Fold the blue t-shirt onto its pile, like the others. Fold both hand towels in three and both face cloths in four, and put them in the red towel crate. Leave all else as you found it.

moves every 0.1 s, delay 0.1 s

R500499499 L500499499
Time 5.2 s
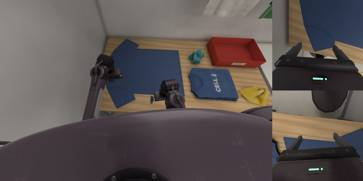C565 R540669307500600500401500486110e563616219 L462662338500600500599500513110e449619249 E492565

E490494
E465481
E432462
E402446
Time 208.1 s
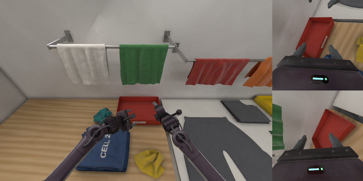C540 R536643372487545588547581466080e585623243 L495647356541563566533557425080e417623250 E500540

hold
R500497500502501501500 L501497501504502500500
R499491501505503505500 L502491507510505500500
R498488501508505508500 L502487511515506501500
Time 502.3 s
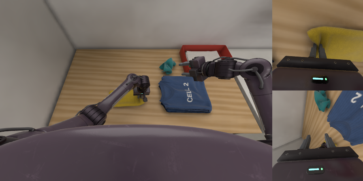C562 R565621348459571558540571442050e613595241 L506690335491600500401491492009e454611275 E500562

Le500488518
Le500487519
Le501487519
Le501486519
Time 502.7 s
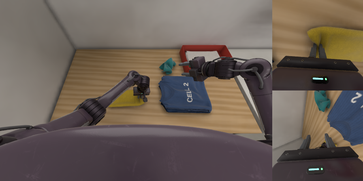C562 R565621348459571558540571442050e613595241 L507690335490600500401491492008e454608281 E500562

Le502485518
Le503484517
Le504484516
Le504485514
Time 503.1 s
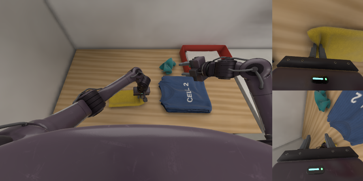C562 R565621348459571558540571442050e613595241 L507690335490600500401490492008e454602288 E500562

Le505486513
Le505485513
Le506485512
Le507486510
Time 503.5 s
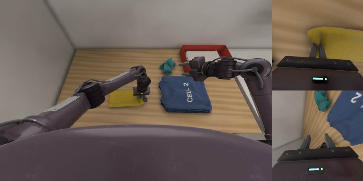C562 R565621348459571558540571442050e613595241 L506690335490600500401491492008e455595294 E500562

Le508486509
L496501498e502487508
L492495497500500497500e487492509
L488490497500500495500
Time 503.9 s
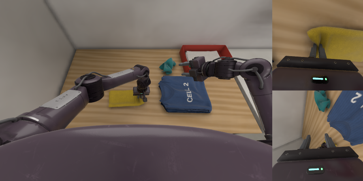C562 R565621348459571558540571442050e613595240 L506689335491600500401491492008e455589299 E500562

L486486497500500494500
L486484498500500494500
L485483498500500493500
L484484498501500493500
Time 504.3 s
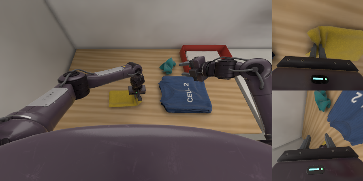C562 R565621348459571558540571442050e614595240 L501683334500600500400500492008e442587301 E500562

L483485498501500493500
L482486498500500492500
L481487498500500492500
L481488498501500493500
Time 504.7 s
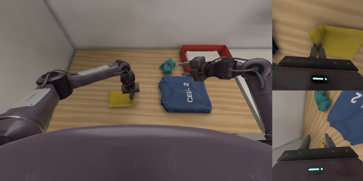C562 R565621348459571558540571442050e613595240 L493677334511599501401511492008e425586299 E500562

L482489498501500493500
L482491498500500494500
L483493498500500494500
L486494498500500495500
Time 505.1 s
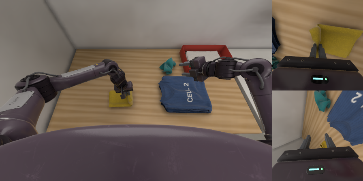C562 R565621348459571558540571442050e614595240 L485673333521598502402521492008e412584295 E500562

hold
L498499499
hold
hold
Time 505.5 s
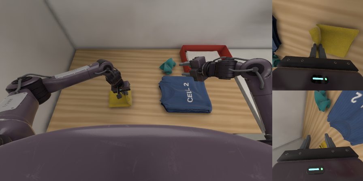C562 R565621348459571558540571442050e614595240 L483672333524597502403524492008e407583292 E500562

hold
hold
L493501499501500497500
L487503498501500495500
L484504498500500494500
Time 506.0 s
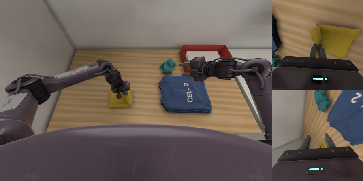C562 R565621348459571558540571442050e614595240 L482672333525597502403525492008e405583291 E500562

L484505499500500494500
L484506498501500494500
L483506498501500493500
L483507498501500493500
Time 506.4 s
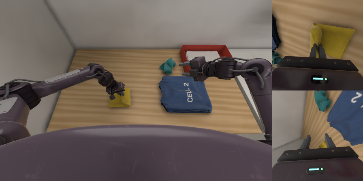C562 R565621348459571558540571442050e614595240 L475674333533594503406533492007e399583286 E500562

L483508498501500493500
L483508498501500493500
L483508499501500492500
L484510498500500492500
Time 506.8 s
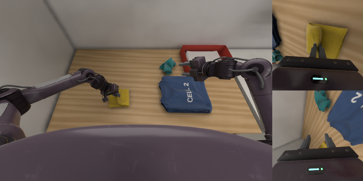C562 R565621348459571558540571442050e614595240 L468678333543590504410543493007e393583280 E500562

L486510498501500493500
L487510498501500493500
L488509498501500493500
L488509498501499494500
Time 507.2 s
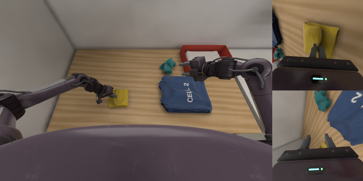C562 R565621348459571558540571442050e614595240 L462683332552585504415553494007e390584276 E500562

L490508499500499495500
L494505499500500497500
hold
hold
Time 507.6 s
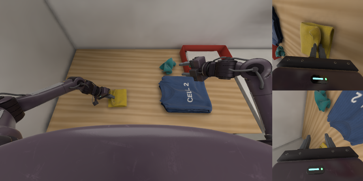C562 R565621348459571558540571442050e614595240 L458686332558581505419559493007e390585274 E500562

hold
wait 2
L501500499
hold
hold
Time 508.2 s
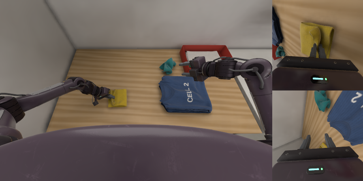C562 R565621348459571558540571442050e614595240 L458686332558581505419559493007e390585274 E500562

hold
hold
L500499499500500500517
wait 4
L499499499
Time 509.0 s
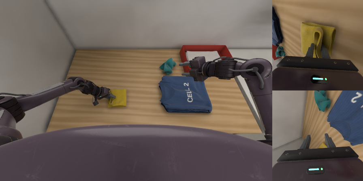C562 R565621348459571558540571442050e614595240 L458686332558581505419558493024e390585274 E500562

hold
hold
L500499499
L500498499
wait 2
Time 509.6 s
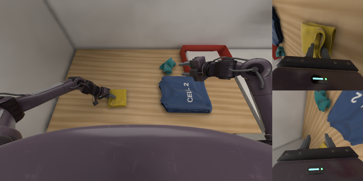C562 R565621348459571558540571442050e614595240 L458686332558581505419558493024e389585274 E500562

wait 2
L495499499
L489499498500500501500
L486499498500500502500
L486499498500500503500
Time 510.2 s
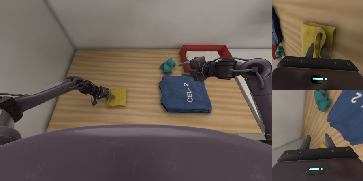C562 R565621348459571558540571442050e614595240 L455685332558582505419558493024e389584273 E500562

L484499498500500504500
L483498498499500505500
L486496498499499505500
L489494498500498505500
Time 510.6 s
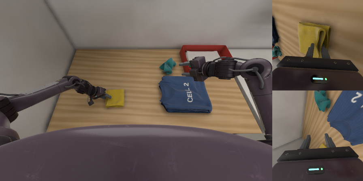C562 R565621348459571558540571442050e614595240 L449685331553585504415553493024e387582273 E500562

L492492498500497506500
L496490497499495506500
L498488497499494506500
L498486497499495506500
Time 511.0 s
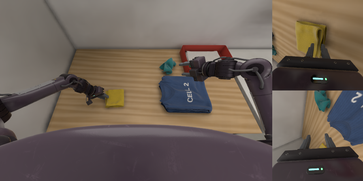C562 R565621348459571558540571442050e614595240 L445682331545589506412545488024e384579271 E500562

L498484497499495505500
L499484496499495505500
L499483497499495505500
L500484497499496504500
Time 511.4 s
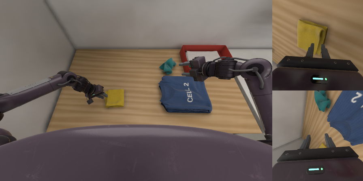C562 R565621348459571558540571442050e614595240 L444675330537593508409538480024e382576269 E500562

L500491497
L500497498
L500499499500500500500
hold
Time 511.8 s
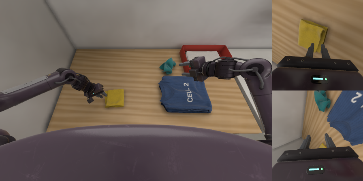C562 R565621348459571558540571442050e614595240 L444671329533594509409534476024e381574269 E500562

L500500499500499500531
L502499497499495501500
L505498496498490501500
L506497495498487501500
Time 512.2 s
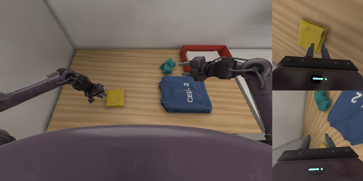C562 R565621348459571558540571442050e614595240 L445671329532594509410533471024e381574269 E500562

L506497495498486502500
L506498495497485502500
L507499494497484502500
L508499494497483502500
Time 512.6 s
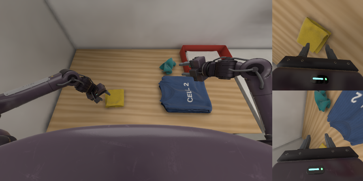C562 R565621348459571558540571442050e614595240 L448670327527596512418529450055e381575268 E500562

L508499494497483502500
L508499495497483502500e505503507
L508499495497483503500
L508499495497482503500
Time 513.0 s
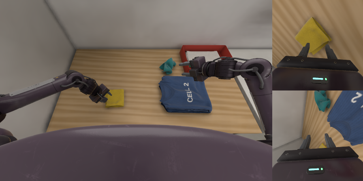C562 R565621348459571558540571442050e614595240 L451670325520597514434524429055e383577270 E500562

L508500493497482502500
L508502494498482502500
L508503495498482502500
L508505495498482502500
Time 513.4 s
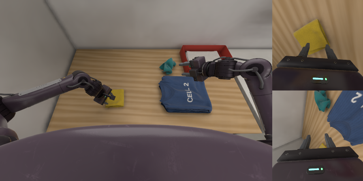C562 R565621348459571558540571442050e614595240 L455671323513598514455519412055e386580272 E500562

L507507495499483502500
L507508495498484502500
L507508496498484502500
L507508496499484502500
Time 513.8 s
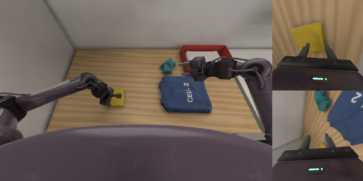C562 R565621348459571558540571442050e614595240 L458674321506599514479515403055e390585275 E500562

L506509495499485502500
L506509496498487502500
L505507497499489501500
L503504498500493500500
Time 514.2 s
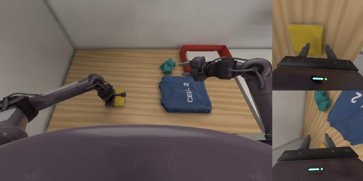C562 R565621348459571558540571442050e614595240 L461678320500599512500512401055e396590277 E500562

hold
L499499499500500500500
hold
L500500499
L500503499
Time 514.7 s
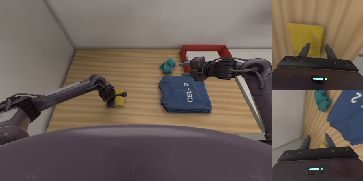C562 R565621348459571558540571442050e614595240 L462679319499599512505512401055e397591277 E500562

L499507499500499500500
L499509500501499500500
L499510500
L500511500501499500500
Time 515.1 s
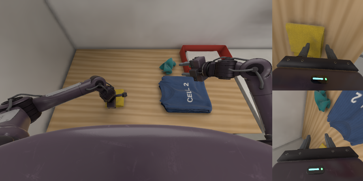C562 R565621348459571558540571442050e614595240 L462682320499599513505513401055e398592277 E500562

L500511500
L499511500
L499510500
L499509499
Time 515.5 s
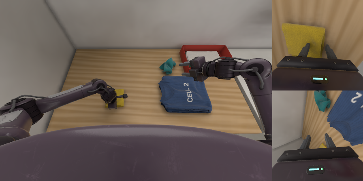C562 R565621348459571558540571442050e614595240 L462687320499599513506514401055e399594276 E500562

L499508499
L499505499
L499503498
hold
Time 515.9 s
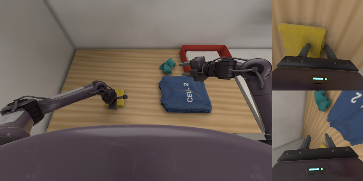C562 R565621348459571558540571442050e614595241 L462689321499599514506514401055e399594276 E500562

hold
L499503499499500500497
hold
L499502498
hold
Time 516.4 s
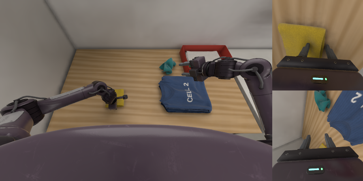C562 R565621348459571558540571442050e614595241 L462690321499599515506515401055e399595276 E500562

hold
L499503498499500500497
hold
L499503497499500500497
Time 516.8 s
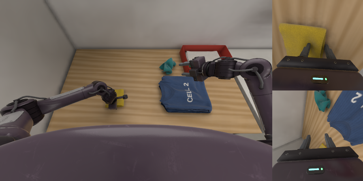C562 R565621348459571558540571442050e614595241 L462689321499599515507515401050e399594276 E500562

hold
L499503496498501500497
hold
L499503496499500500497
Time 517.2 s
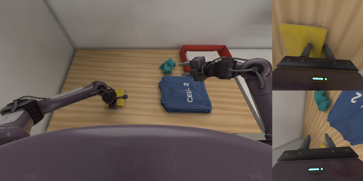C562 R565621348459571558540571442050e614595240 L462689321499599515506515401046e399594276 E500562

hold
L499503496498500500497
hold
L499503497498500500497
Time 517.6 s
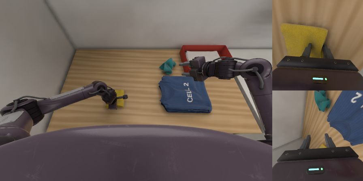C562 R565621348459571558540571442050e614595240 L462689321499599515507515401041e399594276 E500562

hold
L499504496499501500497
hold
L499503496498500500497
